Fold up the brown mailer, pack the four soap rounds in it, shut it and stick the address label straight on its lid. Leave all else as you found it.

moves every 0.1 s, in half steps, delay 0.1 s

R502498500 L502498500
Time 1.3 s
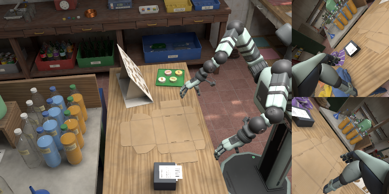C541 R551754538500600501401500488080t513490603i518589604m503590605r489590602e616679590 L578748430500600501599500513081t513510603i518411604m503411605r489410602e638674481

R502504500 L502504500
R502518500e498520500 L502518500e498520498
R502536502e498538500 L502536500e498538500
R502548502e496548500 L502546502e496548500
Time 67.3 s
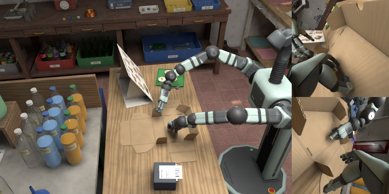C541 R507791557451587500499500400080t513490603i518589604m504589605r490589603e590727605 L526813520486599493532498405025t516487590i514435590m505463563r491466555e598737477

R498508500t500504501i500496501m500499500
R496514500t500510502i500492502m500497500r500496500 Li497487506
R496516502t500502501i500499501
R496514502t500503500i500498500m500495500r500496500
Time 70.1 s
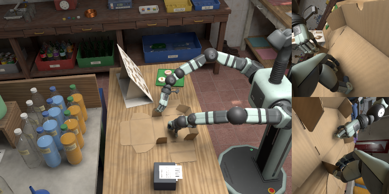C541 R506800558450587501498500400011t513527604i518550605m504551605r490552602e589731605 L526813520486599493532498405025t516487590i514435590m505463563r491466555e598737477

Rt500500501i500501500m499500500 Li497486506
Rt499501501i500498500m500496500r500496500
Rt499500501i500498501m500496500r500495500
Rt500503500m500495500r500495500
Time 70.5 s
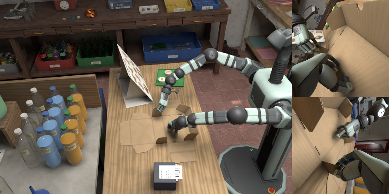C541 R506800558450587501498500400008t513528604i518550605m503549605r490550602e589731605 L526813520486599493532498405025t516487590i514435590m505463563r491466555e598737477

Rt500504500i500496500m500495500r500495500
Rt500504500i500495500m500495500r500495500
Rt500502500i500495500m500498500
Rt501506498i500497499m500499499r500496500
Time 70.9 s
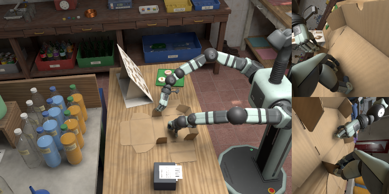C541 R506800558450587501498500400001t513531605i518545606m503544606r490544602e589731605 L526813520486599493532498405025t516487590i514435590m505463563r491466555e598737477

Rt502515494i499494497m500497498r500498499
Rt503523489i499490494m500495496r500496498
Rt502522490i499491495m500495497 Lt501501501
Ri499490495m501494497r501496498
hold
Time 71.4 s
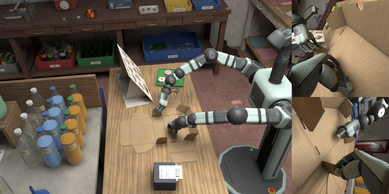C541 R506800558450587501498500400000t513533604i517543604m503544604r489544603e589731605 L526813520486599493532498405025t516487590i514435590m505463563r491466555e598737476

hold
R506498499500500496500 Lt500501500
R516494498501502492500
R522494498499502490500
R526496496499502490500
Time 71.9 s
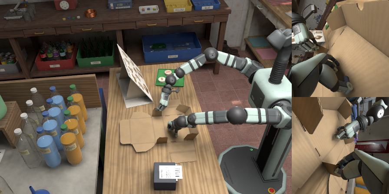C541 R508799558452588501498500400000t512532604i516543604m504544605r489544602e589730606 L526813520487599493532497405025t516487590i514436590m505463563r491466555e598737477

R528498497499504486500
R528500497500506484500t505522490i501492497
R529506495500508482500
R529508493498510480500
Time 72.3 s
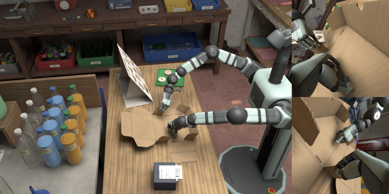C541 R513799558459591502495500400000t510532604i517542604m504544604r489545602e591727606 L526813520487599493532498405025t516487590i514436590m505463563r491466555e598736476

R529512491498512480500
R527516492498514480500
R525520490498516480500t509522490i498494497r501494497
R523524488498520482500
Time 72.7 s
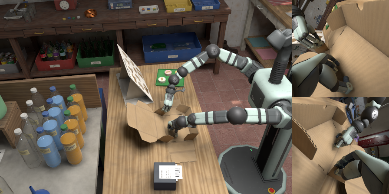C541 R518800556470595503487499401000t508532604i519541604m504544604r489546603e591725606 L526813520486599493532498405025t516487590i514436590m505463563r491466555e598737476

R519528488498522484500
R517530488498524484500t511522491i500493497m500494498
R513532487497526486500
R511534485497526488500
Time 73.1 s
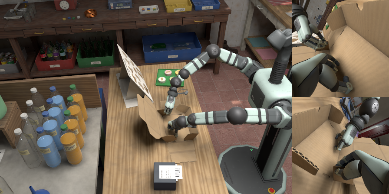C541 R522803553481598505472499404000t509533603i517543605m504544605r489546602e591725605 L526813520486599493532498405025t516487590i514435590m505463563r491466555e598737476

R509536491499518490500t510520490i499490495m500493496
R506538497 Li498485505
R504528500
Rt508519491i498488494m500494497r500497499
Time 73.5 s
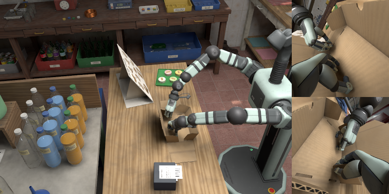C541 R523808551486599506461500408000t512534603i519545605m503544605r490544601e591726604 L526813520486599493532498405025t516487590i514435590m505463563r491466555e598737477

hold
hold
R500516502
R500522502 Li498486505
R502526502
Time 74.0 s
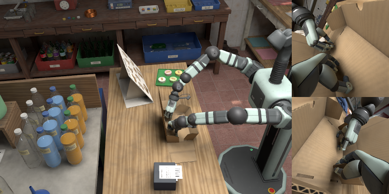C541 R523809551486599506461500408000t513534603i518545605m503544604r489543601e590727603 L526813520486599493532498405025t516487590i513435590m505463563r491466555e598737477

R502526504
R500528504 Li498487506
R502532504
R502536504t501519491 Lt501502501
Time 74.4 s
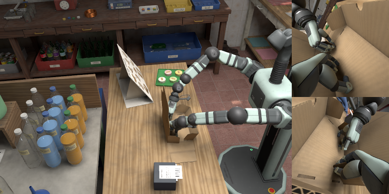C541 R523810550486599505461499408000t515534603i518544605m503543604r489542601e590728603 L526813520486599493533498405025t516487590i513434590m505463563r491466555e598737477

R501540506 L504540498t501502500
R501542506 Lt501503500i498488506
hold
R501544506 L502542498
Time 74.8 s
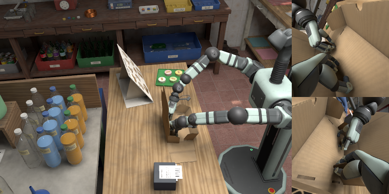C541 R523811550485599504461498408000t514533603i518544604m503543604r489542601e590729603 L526813520486599493533498406026t516488590i513434590m505463563r491466555e598737477

Lt499501500i499494504
Lt497498500i500501502m500500499
Lt497494499i500505500m500500497r500500498
Lt498491499i501508499
L504538496i501508500m500500497r500500498
R501546508 L502530496t499495500i500505502m500500497r500500498
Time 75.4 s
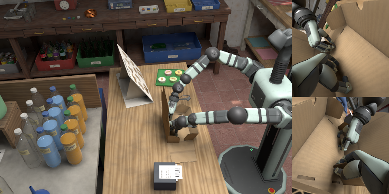C541 R523811550485599504461498408000t514533603i518543604m503543604r489542601e590729603 L526814520486599492533497406023t514485589i514437588m505463560r491466554e598737477

L500502496498502496500t500497501i499500503r500500498
L501456492500502496500t500500501i499498503m500500497r500500498
L502414482506500499500t500504501i499495503m500500504r500501504
R503544508 L505392472512500501500t500506501i499495501
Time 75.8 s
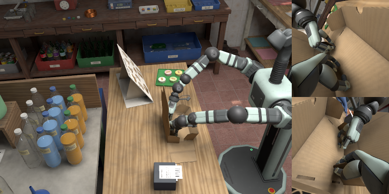C541 R523811550486599504461498408000t514533603i518543604m503542603r489542601e590728603 L527811519489599492532496405017t513481590i514439591m505463557r491466551e599735477

L507420469512500501500t500505500m500500505
L502464480
L496496496502500500500
hold
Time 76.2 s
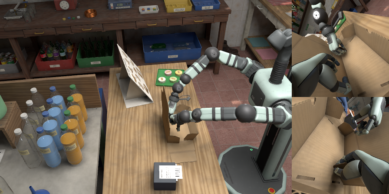C541 R523811550486599505461499408000t514533603i518543604m503542603r489542601e590728603 L529793514487599499533503406025t513487590i513434592m505464562r491467556e604726470

hold
L503478472506500505500
L510458441511500509500
L515468409513500511500
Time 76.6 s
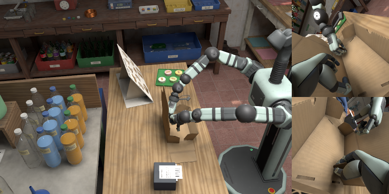C541 R523811550486599504461498408000t514533603i518543604m503542603r489542601e590728603 L529792513486599500532505405026t513487590i513434592m505463563r491467556e605725467

L518494395509500509500
R501542508 L518508389505500509500
L518514393503500508500
L515532399504500504500
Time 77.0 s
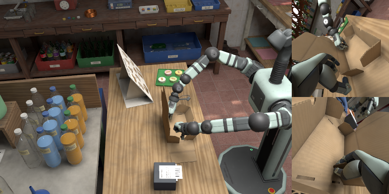C541 R523811550486599505461499408000t514533603i518543604m503542603r490542601e590728603 L533788492478597507532514406026t513487590i513434592m505463563r491467556e614724451

L511550409504500502500
L505570422
L504580438
L500582460
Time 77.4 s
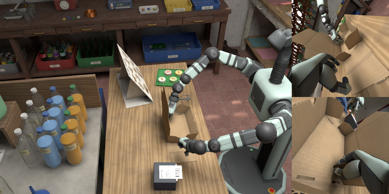C541 R523811550486599505461499408000t514533603i518543604m503542603r490542601e590728603 L536797472475596510531518407026t513487590i513434592m505463563r491467556e618730442

L498572482
L496544496
L498516502
hold
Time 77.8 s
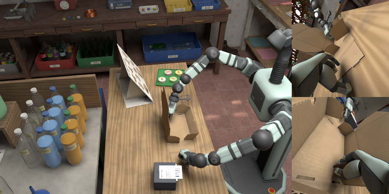C541 R523811550486599505461499408000t514533603i518543604m503542603r490542601e590728603 L537811466475596510531518407026t513487590i513434592m505463563r491467556e616739440

hold
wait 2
L496502504
L493504505
hold
